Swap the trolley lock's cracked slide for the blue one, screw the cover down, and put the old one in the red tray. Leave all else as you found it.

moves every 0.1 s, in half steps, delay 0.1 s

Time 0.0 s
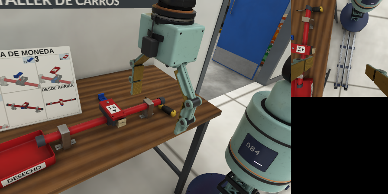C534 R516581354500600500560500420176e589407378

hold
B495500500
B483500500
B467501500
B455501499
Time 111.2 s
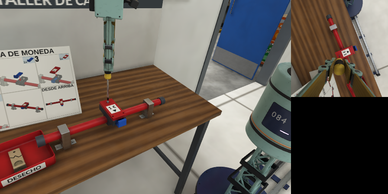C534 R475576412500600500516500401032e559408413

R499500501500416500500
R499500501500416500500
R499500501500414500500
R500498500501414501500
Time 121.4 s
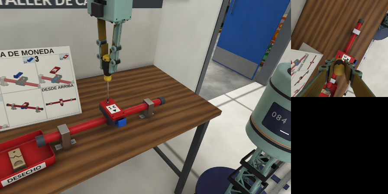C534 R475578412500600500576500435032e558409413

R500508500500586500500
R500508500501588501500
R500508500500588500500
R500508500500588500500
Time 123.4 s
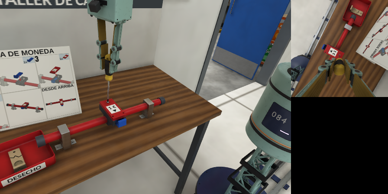C534 R475578412500600500422500563032e558409413

R499508501500588500500
R500502500499568501500
R500494500500536500500
R500488500501492501500
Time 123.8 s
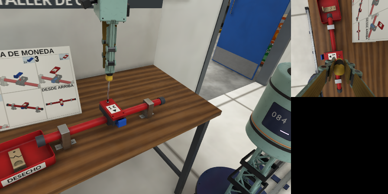C534 R475578412500600500469500595032e558409413

R500488500501450501500
R500494500500424500500
R500500500500414500500
R500500500499414499500
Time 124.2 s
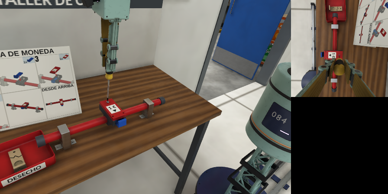C534 R475576412499600500445499584032e559408413

R500500500500416500500
R500500500500416500500
R500500500500416500500
R501498501500416500500
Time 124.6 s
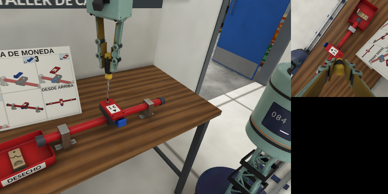C534 R475576412500600500407500536032e559408413

R500500500500414500500
R501500499500414500500
R500500500501414499500
R500500500501414499500
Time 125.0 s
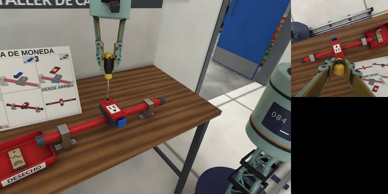C534 R475576412500600500403500475032e559408413

R500500500500416500500
R500500500500416500500
R501498501500414500500
R500498500500414500500
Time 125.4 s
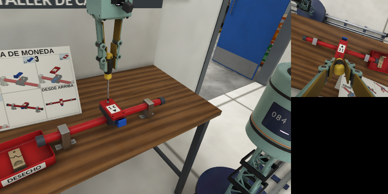C534 R475576412500600500436500424032e559408413

R500500500500414500500
R500500500500414500500
R500500500500414500500
R500498500500416500500
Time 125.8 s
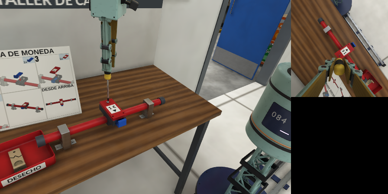C534 R475576412500600500493500400032e559408413

R499500501500414500500
R499500501500414500500
R500500500500414500500
R500498500501414501500
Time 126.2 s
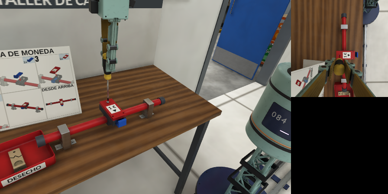C534 R475576412500600500552500415032e558408413

R500500500501416501500
R500500500500416500500
R500500500500414500500
R500500500500414500500
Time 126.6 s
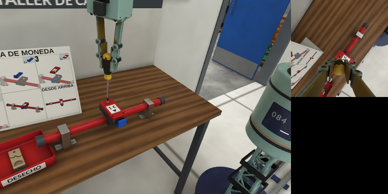C534 R475576412499600500592501461032e559408413

R500498500500414500500
R500500500500414500500
R500500500500420500500
R500500500500450500500
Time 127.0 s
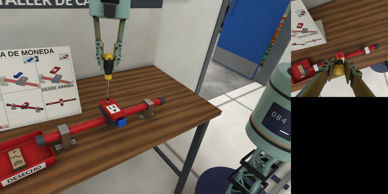C534 R475576412500600500597500523032e559408413

hold
R500498500500496500500
hold
hold
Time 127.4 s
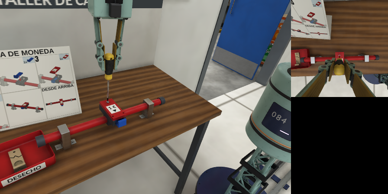C534 R475576412500600500590500544032e559408413

R501502499
R502506496
R500510497
R500512500500506500500
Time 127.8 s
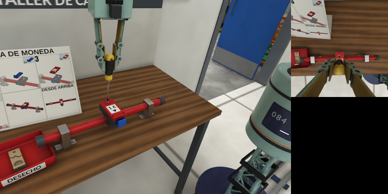C534 R475577412500600500590500544032e558408413

R500510500500534500500
R500508500500566500500
R500508500500584500500
R499508501500586500500
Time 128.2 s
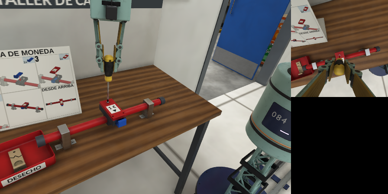C534 R475578412500600500599500515032e558409413

R499508501500586500500
R500508500500586500500
R500508500500588500500
R501508501500588500500
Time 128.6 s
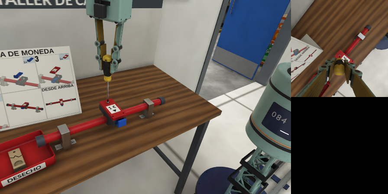C534 R475578412500600500589500455032e558409413

R499508501500586500500
R499508501500588500500
R500508500500588500500
R501508501500588500500
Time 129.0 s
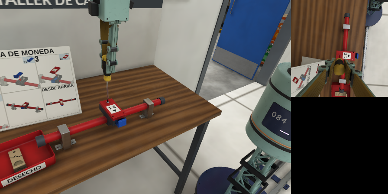C534 R475578412500600500545500411032e557409413

R501508501500586500500
R501508501500586500500
R501508501500586500500
R501508501500588500500
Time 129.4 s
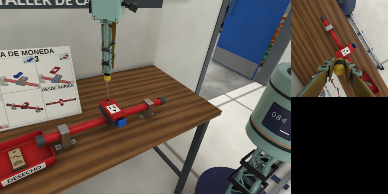C534 R475578412500600500486500401032e558409413

R501508501500588500500
R500508500500586500500
R500508500500586500500
R500508500500588500500
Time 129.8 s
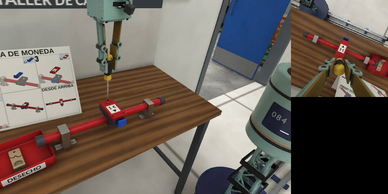C534 R475578412499600500431500428032e558409413

R501508501500588500500
R501508501500586500500
R500508500500586500500
R500508500499588499500
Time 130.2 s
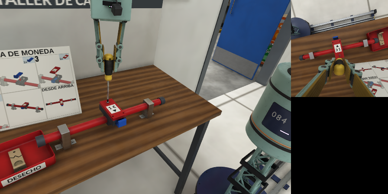C534 R475578413499600500402500482032e558409413

R501508499500588500500
R503508500499586501500
R501508499499586501500
R500508500500588500500
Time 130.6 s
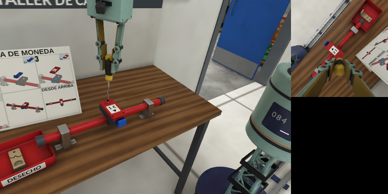C534 R476578412499600500410499543032e558409413

R499508499499588499500
R501508499500588500500
R500508500499586501500
R500502500499568501500
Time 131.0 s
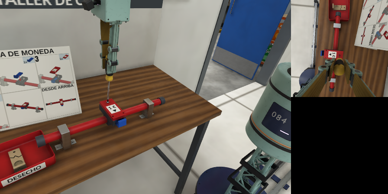C534 R475578412500600500452500588032e558409413

R500494500500536500500
R500488500500492500500
R500488500501450501500
R500494500500424500500
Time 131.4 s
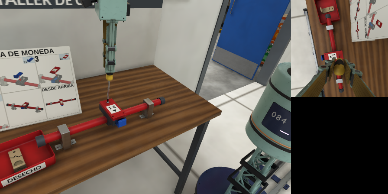C534 R475576412500600500465500594032e558408413

R500500500500414500500
R500500500500414500500
R501500501500416500500
R499500501500416500500
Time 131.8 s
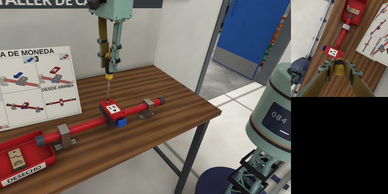C534 R475576412500600500417500556032e559408413

R499500501500416500500
R500498500500414500500
R500500500500414500500
R500500500500414500500
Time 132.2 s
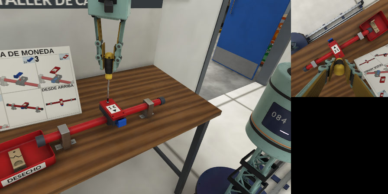C534 R475576412500600500400500498032e559408413

R499500501501414499500
R500498500501414499500
R499498499500416500500
R499500499500416500500
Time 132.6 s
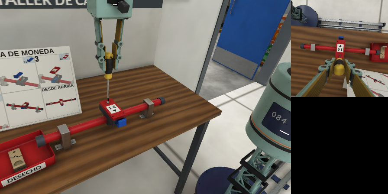C534 R475576412500600500420500440032e559408413

R500500500500414500500
R500500500500414500500
R500500500500414500500
R500500500500414500500
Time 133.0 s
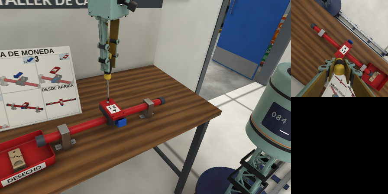C534 R475576412500600500470500405032e558408413

R499500499500414500500
R500498500500414500500
R500500500500414500500
R500500500500414500500
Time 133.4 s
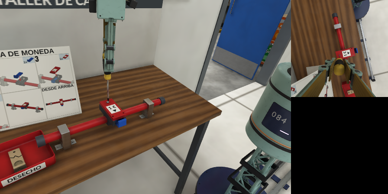C534 R475576412500600500531500405032e558408413

R500500500500414500500
R499498499500414500500
R501500499501416501500
R501500499501414501500
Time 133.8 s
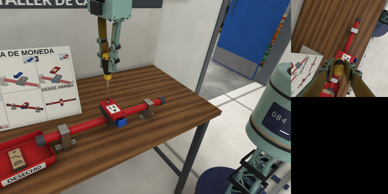C534 R475576412500600500581500441032e558408413

R501500499500414500500
R500498500500414500500
R500500500500416500500
R500500500500416500500
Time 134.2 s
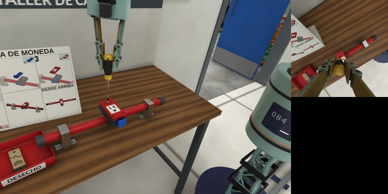C534 R475576412500600500600500499032e559408413

R500500500500420500500
R500500500500448500500
R501498501500480500500
hold
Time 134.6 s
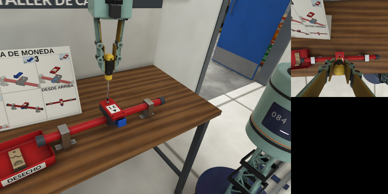C534 R475576412500600500590500544032e559408413

R500500500500500500500
hold
R501502499
R501504499
R501510499
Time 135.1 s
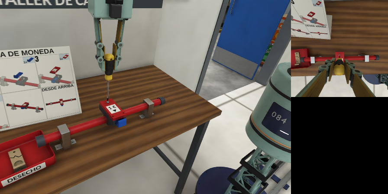C534 R475577412500600500590500544032e559408413

R499512499500504500500
R497510500500534500500
R499508501500566500500
R499508501500582500500
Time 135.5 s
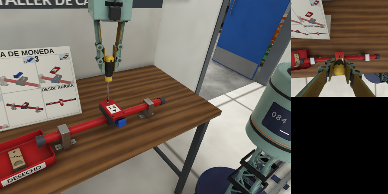C534 R475578412500600500593500536032e558409412

R500508500500586500500
R500508500500588500500
R500508500500588500500
R499508501500586500500
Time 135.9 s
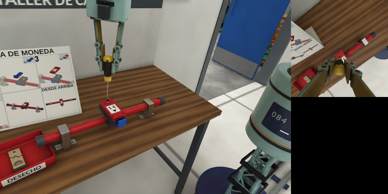C534 R475578412500600500597500476032e558409413

R499508501500586500500
R500508503500588500500
R500508503500588500500
R500508503500588500500
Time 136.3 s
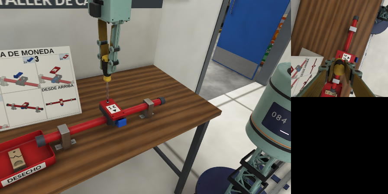C534 R475578412500600500565500424032e557409413

R500508503500588500500
R501508501500586500500
R501508501500586500500
R501508501501588499500
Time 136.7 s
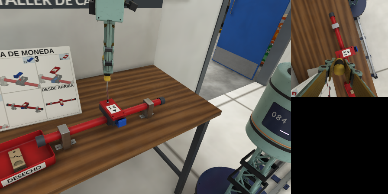C534 R475578412499600499509500400032e558409413

R501508501501588499500
R501508501500586500500
R503508503500586500500
R501508501500588500500
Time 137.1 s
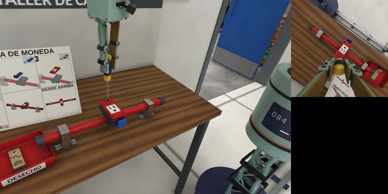C534 R475578413499600500449500414032e558409413

R501508501501588499500
R501508501501586499500
R503508500500586500500
R503508500500586500500
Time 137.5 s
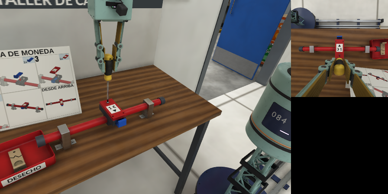C534 R475578413500600500408500460032e558409413

R501508499499588499500
R501508499499588499500
R501508499500586500500
R501508499500586500500
